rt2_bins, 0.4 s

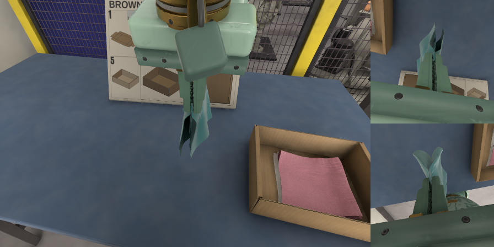R 559 51 220, -16 0 -99, 1 -100 0, 3. L 460 49 215, 18 0 -98, -1 100 0, 3. Base. Head 12 44. Camera 255 17 374, 70 15 -70, 21 -98 0

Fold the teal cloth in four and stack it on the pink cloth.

0 128 128 128 128 128 128 255 128 128 128 128 128 128 255 123 53 128 128 128
